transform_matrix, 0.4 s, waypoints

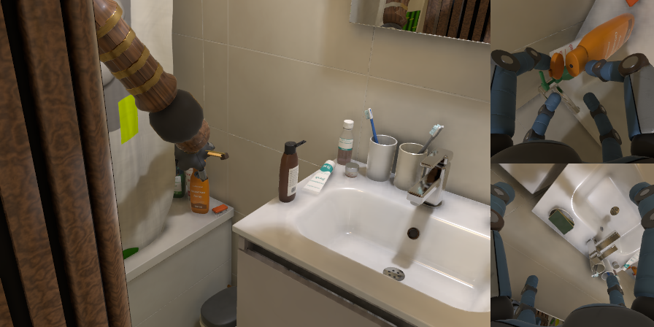R 693 -472 1269, 0 0 -100, 0 100 0, 195, tips 0 -110 179, 109 0 179, 0 109 179, -109 0 179. L 726 540 765, 46 52 -72, -3 -80 -60, 60, tips 0 40 179, 52 0 179, 0 -40 179, -40 0 179. Camera -276 -533 1517, 69 57 -46, 64 -76 2
right matrix: -1.000 0.000 -0.002 0.693 0.000 1.000 0.000 -0.472 0.002 0.000 -1.000 1.269; gripper: 0.195; thumb: 0.000 -0.110 0.179; index: 0.109 0.000 0.179; middle: 0.000 0.109 0.179; ring: -0.109 0.000 0.179
left matrix: 0.887 -0.034 0.460 0.726 -0.301 -0.799 0.520 0.540 0.350 -0.600 -0.720 0.765; gripper: 0.060; thumb: 0.000 0.040 0.179; index: 0.052 0.000 0.179; middle: 0.000 -0.040 0.179; ring: -0.040 0.000 0.179

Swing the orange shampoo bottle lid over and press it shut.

right matrix: -1.000 0.000 -0.001 0.693 0.000 1.000 0.000 -0.472 0.001 0.000 -1.000 1.269
left matrix: 0.892 -0.043 0.449 0.722 -0.298 -0.804 0.514 0.539 0.339 -0.593 -0.731 0.773; gripper: 0.046; thumb: 0.000 0.034 0.177; index: 0.041 0.000 0.176; middle: 0.000 -0.032 0.176; ring: -0.032 0.000 0.176
